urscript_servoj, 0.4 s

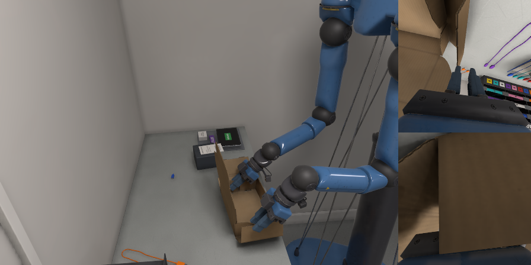R joints -27 -6 91 -25 -41 35, 522 -59 41, 75 7 -66, -8 100 1, 7. L joints 13 -8 118 12 -75 -10, 496 266 146, 59 -7 -80, -1 100 -9, 20. Torso joints 811. Base. Camera 678 952 885, -3 -87 -49, -99 8 -8
servoj([-0.4731, -0.1056, 1.5915, -0.4412, -0.7241, 0.6138]) # right
rq_move(237) # right
servoj([0.2272, -0.1480, 2.0660, 0.2108, -1.3139, -0.1796]) # left
rq_move(201) # left
set_torso([0.811])
set_base([0.000, 0.000, 0.0000])

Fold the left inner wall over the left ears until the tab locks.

servoj([-0.4709, -0.0979, 1.5334, -0.4879, -0.6693, 0.6547]) # right
rq_move(255) # right
servoj([0.3322, -0.1653, 1.9167, 0.3487, -1.1718, -0.3576]) # left
set_torso([0.810])
